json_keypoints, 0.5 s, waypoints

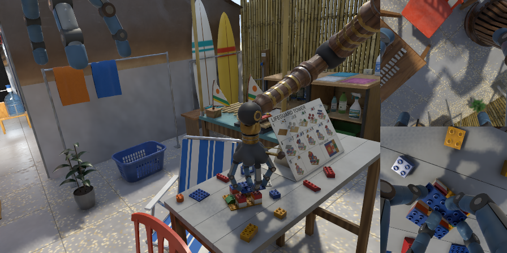R 484 -107 87, -1 0 -100, 48 87 -1, 76, tips 0 -48 178, 18 -1 178, 0 48 178, -18 -1 178. L 369 479 633, 0 0 -100, 0 -100 0, 195, tips 0 110 179, 110 0 179, 0 -110 179, -110 0 179. Base. Camera -65 572 642, 75 -57 -33, -63 -77 -10
{"right": {"points": [484.6, -106.5, 207.2, 460.7, -149.0, 87.5, 507.3, -64.9, 86.9], "thumb": [0.0, -47.9, 177.8], "index": [18.2, -1.0, 178.0], "middle": [-0.2, 47.9, 178.0], "ring": [-17.6, -0.8, 178.2]}, "left": {"points": [368.5, 479.1, 753.3, 368.5, 371.3, 633.3, 368.8, 586.7, 633.2], "thumb": [0.0, 109.8, 178.8], "index": [109.9, 0.0, 178.8], "middle": [0.0, -109.9, 178.8], "ring": [-109.8, 0.0, 178.8]}, "base": [0.0, 0.0, 0.000]}

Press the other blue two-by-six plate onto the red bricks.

{"right": {"points": [490.2, -96.8, 197.2, 472.3, -133.5, 77.1, 507.7, -59.3, 77.3], "thumb": [0.0, -44.7, 177.0], "index": [8.2, -0.4, 172.8], "middle": [-0.2, 39.7, 176.1], "ring": [-6.7, -0.5, 172.2]}, "left": {"points": [368.4, 477.9, 753.6, 368.3, 370.3, 633.5, 368.4, 585.7, 633.7]}, "base": [-0.1, 0.1, 0.000]}
